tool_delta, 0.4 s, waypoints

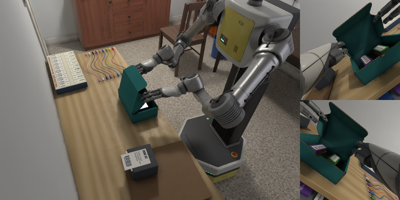R -33 817 1026, -40 88 -27, -73 -48 -48, 39, tips 30 105 101, 29 155 104, 4 166 110, -19 157 105. L 60 816 823, -47 87 -14, 83 49 26, 40, tips 30 -104 101, 29 -155 104, 4 -166 110, -19 -156 105. Base. Camera 911, 2 69 72, 100 -3 0

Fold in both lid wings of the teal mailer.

R501467499511503494498t500500500m506499501r500501499 L501535498489502507499t500500500i500500500m505503503 B500500500
